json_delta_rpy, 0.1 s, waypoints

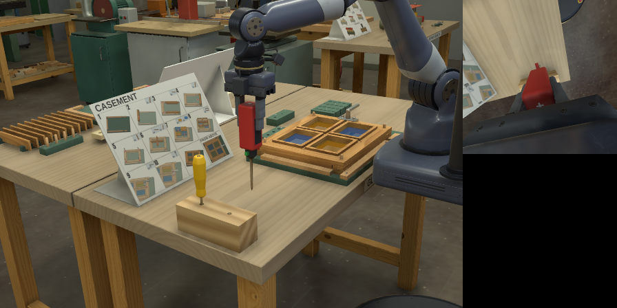R 332 486 257, 0 1 -100, -100 0 0, 42. Base. Camera -336 1410 642, 57 -73 -38, -80 -60 -4

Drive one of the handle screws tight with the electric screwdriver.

{"arm": {"position": {"x": -13.3, "y": -88.5, "z": 1.8}, "rotation": {"roll": -0.4, "pitch": -0.1, "yaw": 0.0}, "grip": 0.29}, "base": {"forward": 0.0, "left": -0.1, "turn_left": 0.0}}
